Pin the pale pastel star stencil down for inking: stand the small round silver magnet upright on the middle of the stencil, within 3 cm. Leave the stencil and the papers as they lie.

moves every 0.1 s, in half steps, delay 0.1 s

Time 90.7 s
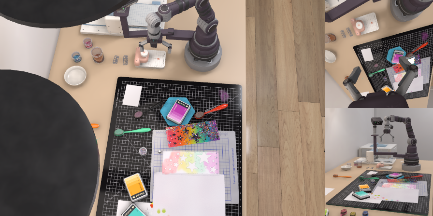C566 R488790434500600500600500492092e527748461

hold
R500502496498496501500
R501506488496488502493
R502516475494474505500
R502526462490460507489
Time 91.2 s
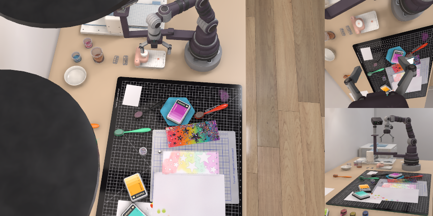C566 R488791433499600499600501496086e527748461

R503536446485444511500
R505544434483430516488
R506550422481418522500
R505556416481412526486
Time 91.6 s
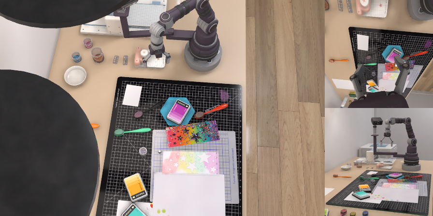C566 R488799421493599487592512537070e527748459

R507558411482408533500
R506558409484408536487
R506558409486408542500
R505558410488410545487
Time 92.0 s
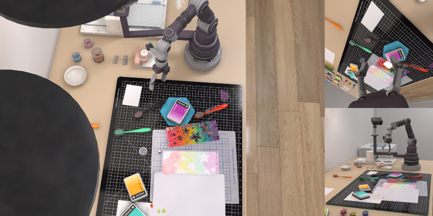C566 R489808407485595473560530574055e526749455

R505558410491410548500
R506558409493412552487
R506558409495416555500
R506558409495418560493
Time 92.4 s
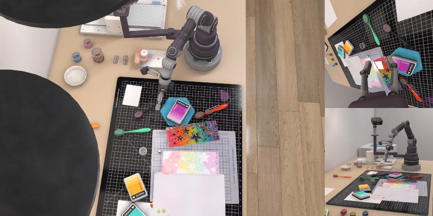C566 R491820389476587456494544590037e524755444

R507558411497420561500
R505558412499424564500
R505554416501430564500
R503552421503436563500
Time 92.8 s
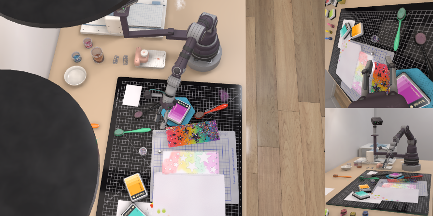C566 R492831373469576443440531574034e525766433

R506544431502446556500
R504538441501454550500
R503528454501466539500
R503520468502476528500
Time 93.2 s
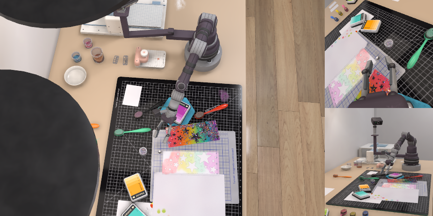C566 R492837363465567435416509554034e527775427

R502512481501486517500
hold
Re509506496
hold
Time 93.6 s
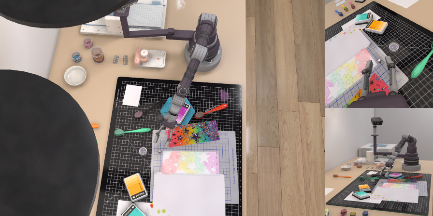C566 R493839360464564432412500547034e528780425

hold
hold
R499502498500500500496
R498510490
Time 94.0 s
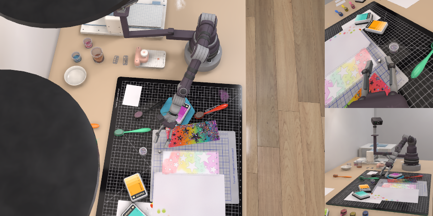C566 R493839359464564432412500547034e529780425

R496522482500500500491
R494532478e498552490
R494538478500500500492e498558492
R497536484
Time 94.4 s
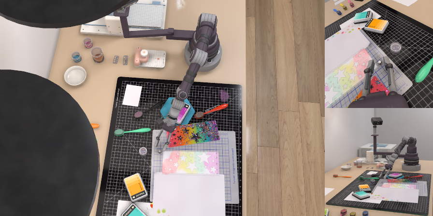C566 R492844356464564432412500547022e528788423

R500530491500498500496
R498520496
R499514498
hold
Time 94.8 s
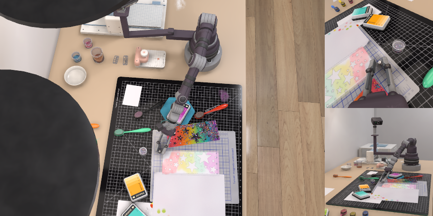C566 R492849355465564432411500546018e527794423

hold
hold
R500500500500500500482
hold
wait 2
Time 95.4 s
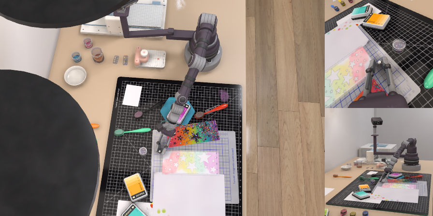C566 R492849355465564432411500546017e527794423

hold
hold
hold
hold
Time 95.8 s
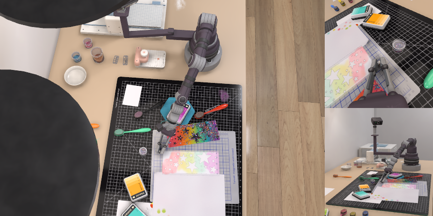C566 R491849355465564432411500546008e527794423

hold
hold
R500500500503500505500
R502498499505500511500
R502498499507500515500
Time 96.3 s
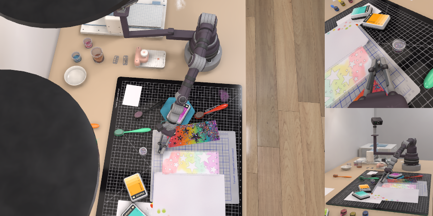C566 R492849355464564433411498546007e528794423

R504498498507500515500
R505494497
R512488497502498504500
R525484493499494498500
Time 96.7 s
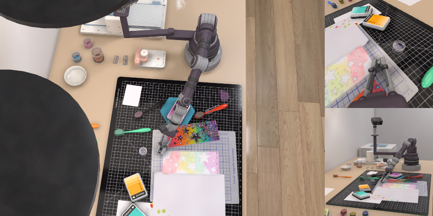C566 R492849354459564435412490546007e530795423

R541484490499490494500
R560486483498484492500
R572492480498482490500
R584498477496480491500
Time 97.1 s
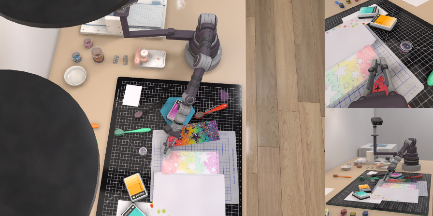C566 R499846353464564432409493541007e532791422

R588502477496478491500
R587508478497478495500
R577514480498480496500
R559514484499486498500
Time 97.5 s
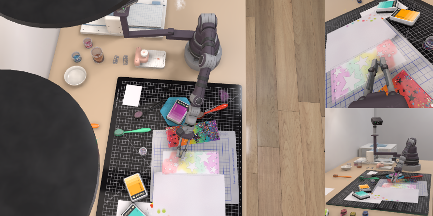C566 R514846349476564427404498529007e537791422

R539512489500490500500
R522508494
R508506498
R502504499
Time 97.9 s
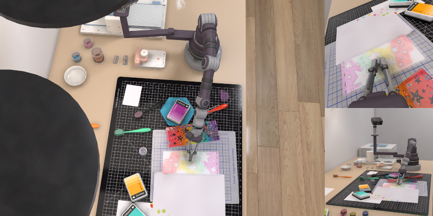C566 R522848346482564426403498522007e540794422

hold
hold
R500500500500500500512
R500500500
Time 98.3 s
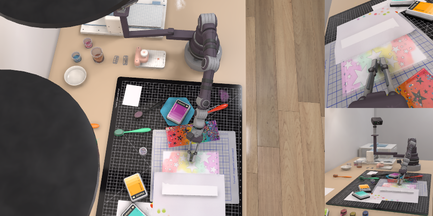C566 R522849346482564426402498522007e540794422

hold
hold
hold
hold
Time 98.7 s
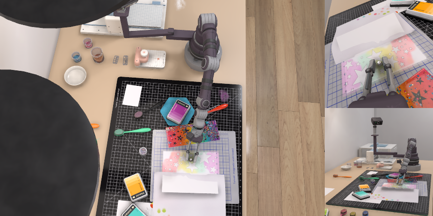C566 R522849346482565426402498522020e540794422

hold
hold
R500498500500500500508
R500488500
R502476504500500500520
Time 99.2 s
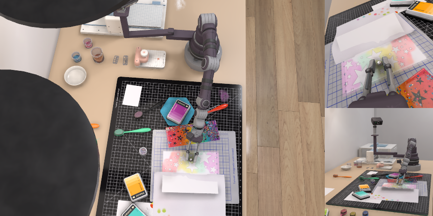C566 R522849346482565426402498522020e540794422

R502456510
R504442518500500500525
R505436526
R507438530500500500512
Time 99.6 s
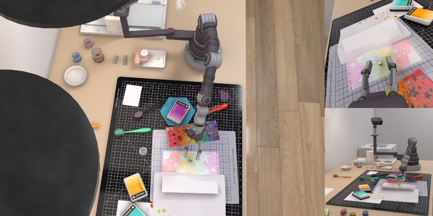C566 R523841348482564426402498522046e542783423

R505452526
R504466518
R502484510
hold
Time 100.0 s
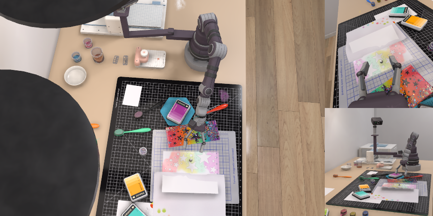C566 R524833352482564426402498522054e544776425

hold
R500498500
hold
hold
hold
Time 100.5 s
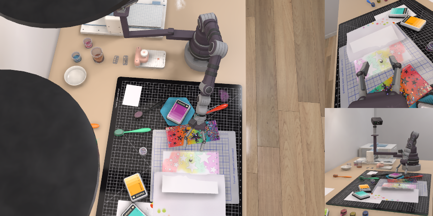C566 R524832353482564426403498522054e545775426

hold
hold
hold
hold
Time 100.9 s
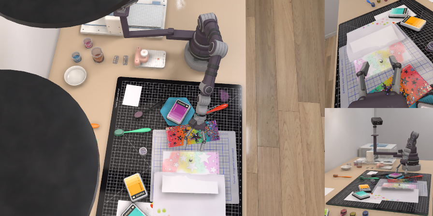C566 R524832353482564426403498522054e545775426

hold
hold
hold
hold
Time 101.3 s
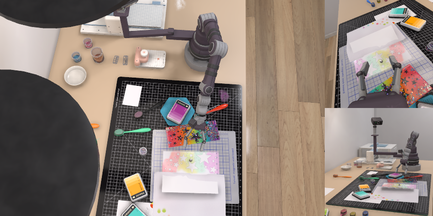C566 R524832353482564426403498522054e545775426

done
